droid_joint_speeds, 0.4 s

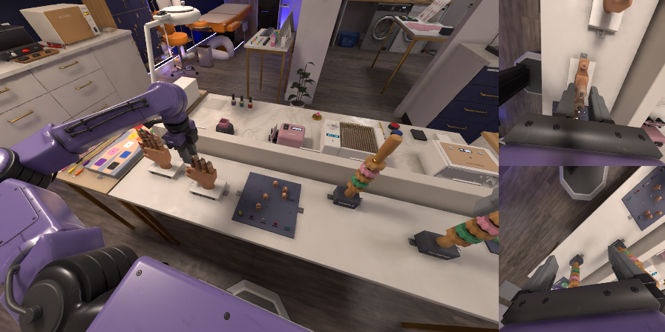R joints 168 69 57 117 66 155 -166, 320 -299 395, 0 0 -100, 50 87 0, 94. L joints 120 78 70 114 -41 -118 -12, 437 356 189, 0 0 -100, 100 4 0, 27. Torso joints 687. Base. Camera 123 26 619, 61 22 -76, 34 -94 0

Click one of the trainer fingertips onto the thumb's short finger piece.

[0.00, 0.00, 0.00, -0.01, 0.00, 0.00, -0.01, 0.00, 0.13, -0.14, 0.10, -0.03, 0.31, -0.23, 0.29, 0.71, -0.002, 0.000, 0.000, 0.000]
